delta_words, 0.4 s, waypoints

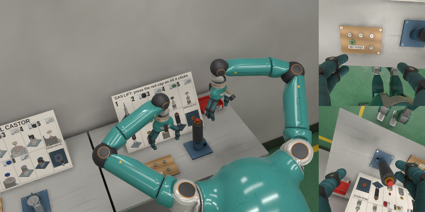R 165 1133 1164, 1 100 -1, -68 0 -73, 91, tips 0 -57 146, 12 51 147, -12 51 147. L -76 1202 1060, 0 100 0, 93 0 36, 91, tips 0 57 146, 12 -51 147, -12 -51 147. Base. Camera 1404, -6 68 73, 100 8 0

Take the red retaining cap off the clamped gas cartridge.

R left 41 down 19 away 7 tipaway 0 close 31t500513498i500479484m500479484 L left 25 up 14 away 10 tipaway 0 close 30t500488498i500520484m500520484 B499500500
